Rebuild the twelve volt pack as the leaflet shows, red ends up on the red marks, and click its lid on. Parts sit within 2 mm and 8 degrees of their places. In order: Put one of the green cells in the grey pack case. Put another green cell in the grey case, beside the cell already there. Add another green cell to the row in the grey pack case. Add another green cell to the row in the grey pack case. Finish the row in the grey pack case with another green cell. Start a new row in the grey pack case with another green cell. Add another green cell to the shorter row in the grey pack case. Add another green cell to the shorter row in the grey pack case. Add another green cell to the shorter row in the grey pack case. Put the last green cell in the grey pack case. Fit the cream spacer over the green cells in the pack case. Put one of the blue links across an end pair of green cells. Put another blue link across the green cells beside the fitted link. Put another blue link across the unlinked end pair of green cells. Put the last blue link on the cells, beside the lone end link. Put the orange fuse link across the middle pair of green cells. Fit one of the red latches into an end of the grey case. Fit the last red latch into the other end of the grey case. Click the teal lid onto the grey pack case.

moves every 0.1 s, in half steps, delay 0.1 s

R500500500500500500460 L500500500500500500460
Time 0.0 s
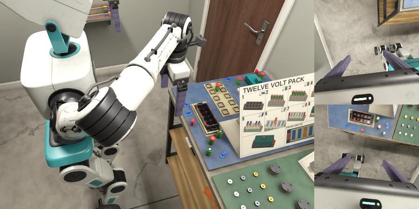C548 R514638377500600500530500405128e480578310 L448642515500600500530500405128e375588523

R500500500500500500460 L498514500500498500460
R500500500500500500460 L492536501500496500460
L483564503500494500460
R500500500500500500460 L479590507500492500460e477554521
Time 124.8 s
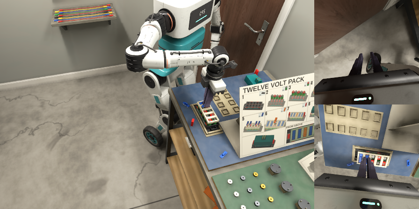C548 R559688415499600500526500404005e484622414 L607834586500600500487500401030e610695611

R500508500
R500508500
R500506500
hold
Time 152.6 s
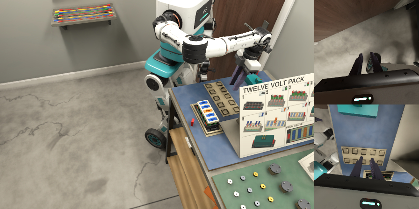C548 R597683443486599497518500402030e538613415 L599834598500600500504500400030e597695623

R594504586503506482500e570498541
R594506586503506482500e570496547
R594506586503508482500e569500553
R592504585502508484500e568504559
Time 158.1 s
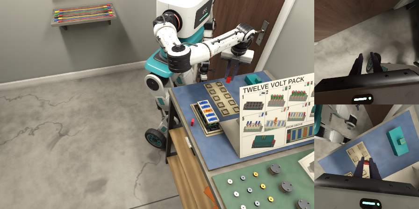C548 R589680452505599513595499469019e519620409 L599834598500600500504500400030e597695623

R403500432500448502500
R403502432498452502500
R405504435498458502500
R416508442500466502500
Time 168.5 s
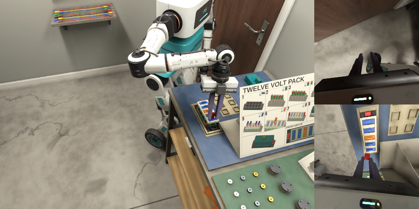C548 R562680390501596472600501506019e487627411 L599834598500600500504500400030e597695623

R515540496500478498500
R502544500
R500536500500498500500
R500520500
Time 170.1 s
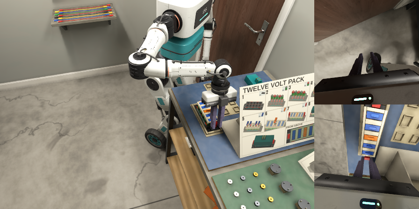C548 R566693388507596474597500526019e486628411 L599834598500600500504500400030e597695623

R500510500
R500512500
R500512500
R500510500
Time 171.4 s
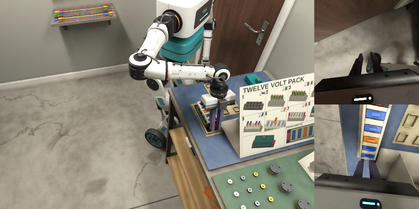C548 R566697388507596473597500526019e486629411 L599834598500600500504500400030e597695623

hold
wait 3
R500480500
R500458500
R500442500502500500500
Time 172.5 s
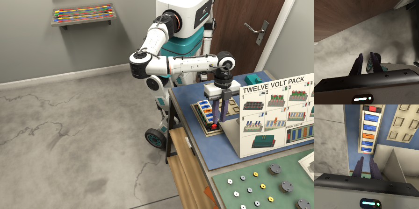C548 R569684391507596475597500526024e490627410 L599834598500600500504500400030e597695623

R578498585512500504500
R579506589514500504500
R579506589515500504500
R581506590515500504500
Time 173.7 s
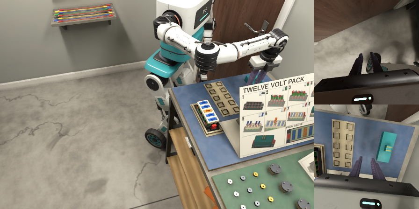C548 R621685447497600507597501526034e551623420 L599834598500600500504500400030e597695623

R562504568508500501500
R547504550506502499500
R529506533
R514504514
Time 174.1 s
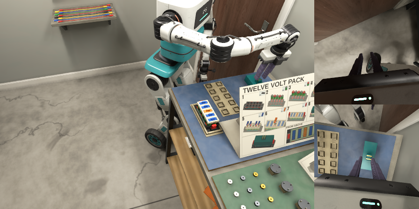C548 R635685461496599513597501525034e566624432 L599834598500600500504500400030e597695623

hold
R502500498
hold
R500500500
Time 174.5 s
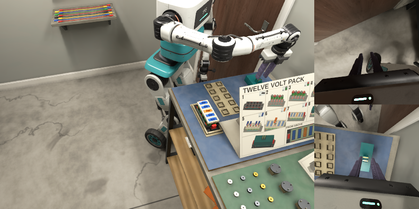C548 R637686463497599513597500525034e567624434 L599834598500600500504500400030e597695623

R498502500
R494516499
R492532499500502500500
R494540499502504500500
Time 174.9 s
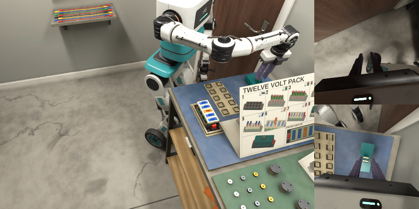C548 R636688463497599513597500525034e567625433 L599834598500600500504500400030e597695623

R498536500
R500520500500500500500
R500506500
R500500500
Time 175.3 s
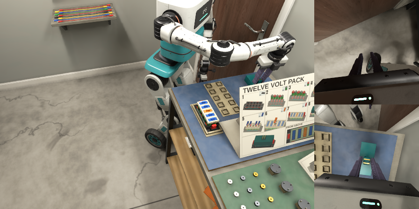C548 R636694463497599514597500524034e566629432 L599834598500600500504500400030e597695623

R500500500500500500466
hold
R500500500
hold
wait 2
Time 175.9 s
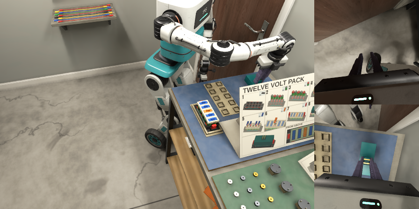C548 R636694463497599514597500524021e566629432 L599834598500600500504500400030e597695623

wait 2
R500480500
R498454498
R491426493e493462495
R476416482e480454485
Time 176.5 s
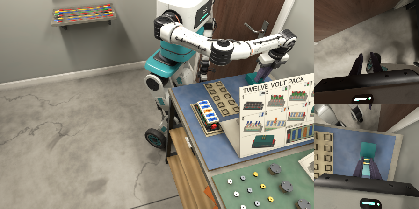C548 R636690463497599514597500524021e566627432 L599834598500600500504500400030e597695623

R447432461e456464461
R422460443e430484441
R408482431e413498434
R404494428502498502500e406504439
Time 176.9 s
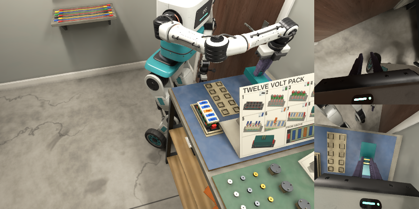C548 R625676455498599513597499524021e556619424 L599834598500600500504500400030e597695623

R402500430e401508446
R402500430500498502500e404506457
R402500428e400508464
R404498428500498502500e399510472
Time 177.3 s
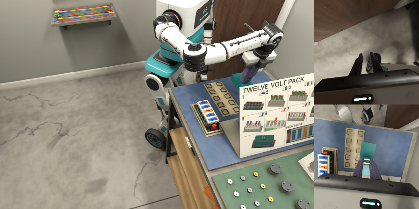C548 R604675440497599514597499525021e534621412 L599834598500600500504500400030e597695623

R402500428e400510480
R404498428e399508488
R404498428
R406500429
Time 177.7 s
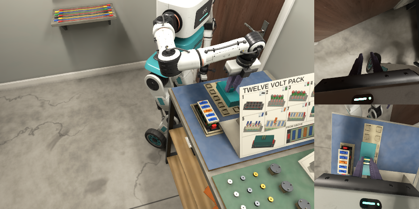C548 R583674425497599514597499525021e511623408 L599834598500600500504500400030e597695623

R413502434500498502500
R423506446
R451518466
R476526482
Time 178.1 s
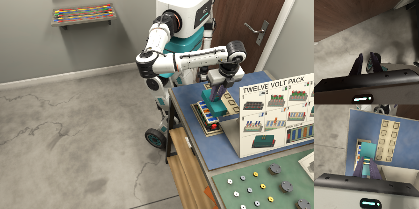C548 R564675411497599514597499526021e493626410 L599834598500600500504500400030e597695623

R493518493
hold
hold
hold
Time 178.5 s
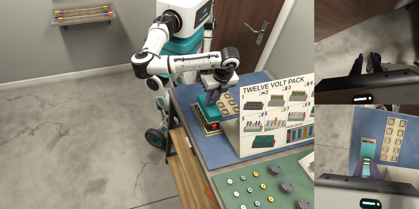C548 R560678409496599514597500526021e490627410 L599834598500600500504500400030e597695623

R502502500
R502504500
R500506500
R500508500
R500510500
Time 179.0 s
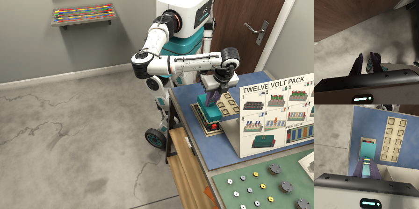C548 R561679409496599514597500526021e490627410 L599834598500600500504500400030e597695623

R500512500
R500512498
R500510498
R500510500
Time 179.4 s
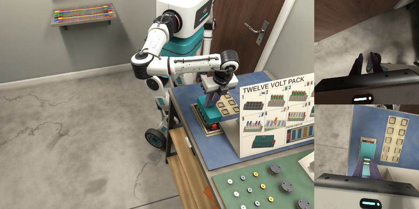C548 R561682409496599514596500526021e490627410 L599834598500600500504500400030e597695623

R500510500
R500510500
R500510500
R500510500
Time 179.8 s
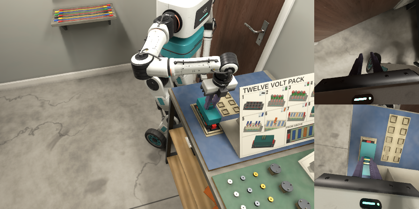C548 R561684409496599514597500526021e489628410 L599834598500600500504500400030e597695623

R500510500
hold
hold
R500500500
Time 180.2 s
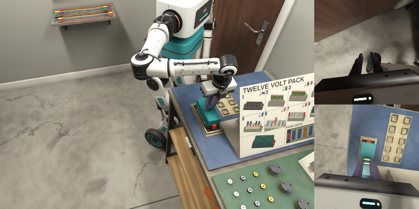C548 R561686409496599514597500526021e489628410 L599834598500600500504500400030e597695623

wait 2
R500504500
R500510500
R500514500
R500518500
R500522500
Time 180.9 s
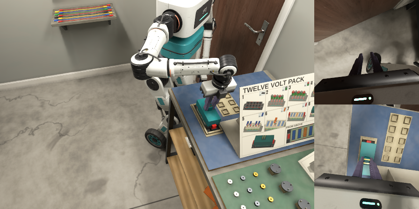C548 R561686409497599514597500526021e489628410 L599834598500600500504500400030e597695623

R500526500
R500530500
R500502498
hold
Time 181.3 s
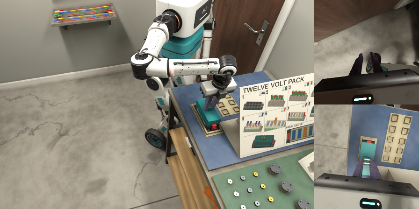C548 R560686409496599514597500526021e489629410 L599834598500600500504500400030e597695623

hold
hold
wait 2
R500498500
R500494500
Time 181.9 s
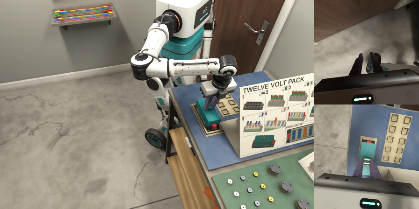C548 R560686409496599514597500526021e489629410 L599834598500600500504500400030e597695623

hold
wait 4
R500498500
R500502500500500500510
R500502500500500500507
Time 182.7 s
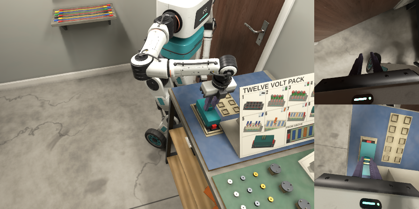C548 R560686409496599514597500526021e489629410 L599834598500600500504500400030e597695623

hold
hold
hold
hold
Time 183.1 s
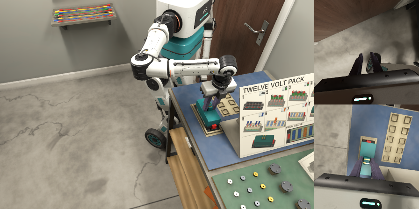C548 R561686409496599514597500526028e489629410 L599834598500600500504500400030e597695623

hold
hold
R500480500
R499456504
R489438517
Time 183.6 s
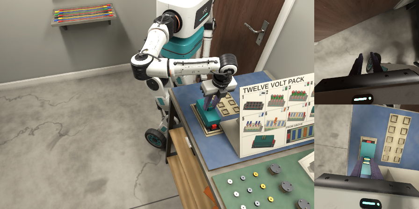C548 R560683409496599514597500526028e489628410 L599834598500600500504500400030e597695623

R479430531500500500532
R466434547
R459448558
R464464551
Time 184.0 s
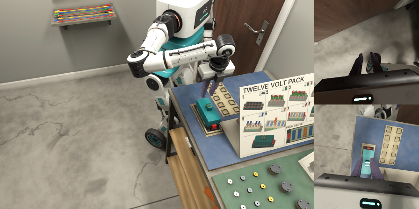C548 R555669417497599513597499526036e487626411 L599834598500600500504500400030e597695623

R476478535
R489490517
R495496505
hold
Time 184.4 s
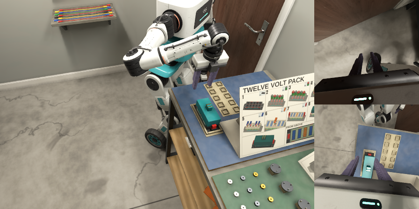C548 R551665424497599513597500526060e483626412 L599834598500600500504500400030e597695623

hold
hold
hold
hold
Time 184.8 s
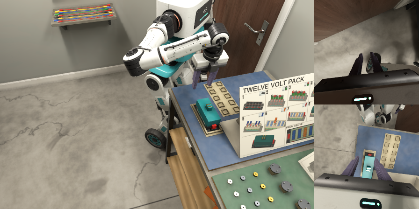C548 R551665424497599514597500526060e483626412 L599834598500600500504500400030e597695623

hold
hold
hold
hold
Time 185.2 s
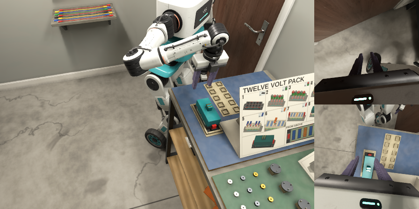C548 R551665424497599514597500526060e483626412 L599834598500600500504500400030e597695623

done
